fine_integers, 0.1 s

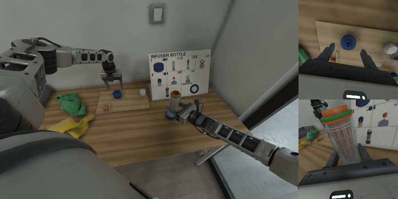R 512 127 897, 32 92 -21, 94 -33 0, 56. L 472 512 893, 0 0 -100, 54 -84 0, 80. Base. Head 30 47. Camera 109 40 1357, 59 34 -73, 50 -86 0
51178,12655,89676,-16366,-11608,-13160,5562,47166,51230,89251,-30141,-8770,6,8017,0,0,0,5263,8153

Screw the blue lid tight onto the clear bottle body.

51182,12666,89591,-16405,-11627,-13123,4590,47293,51202,88974,-30107,-8796,-12,8017,-3,-1,0,5259,8159
